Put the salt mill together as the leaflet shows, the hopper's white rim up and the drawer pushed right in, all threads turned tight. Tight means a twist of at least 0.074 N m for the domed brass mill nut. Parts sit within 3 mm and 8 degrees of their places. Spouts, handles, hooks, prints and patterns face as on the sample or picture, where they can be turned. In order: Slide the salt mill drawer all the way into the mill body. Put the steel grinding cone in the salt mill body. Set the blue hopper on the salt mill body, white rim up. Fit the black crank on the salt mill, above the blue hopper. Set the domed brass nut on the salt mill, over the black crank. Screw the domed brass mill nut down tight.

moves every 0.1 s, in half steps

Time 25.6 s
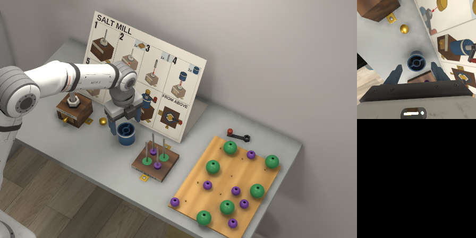C553 R462881521499600499581501559078e407773466

hold
R500510500
R500520500503500500500
R501534502
R500540500
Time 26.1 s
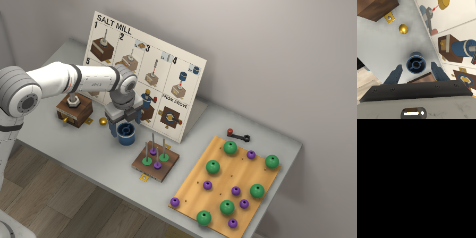C553 R462884521499600500581500559078e408774467

R500538500
R500526500500500500471
R500514500
hold
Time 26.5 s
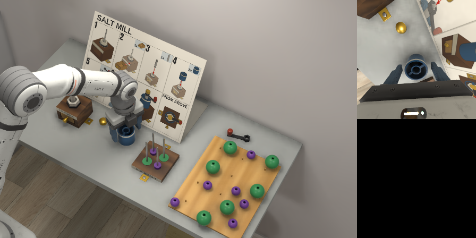C553 R462891521499600500581501559076e410776469

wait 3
R500500500
hold
R500500500500500500493
hold
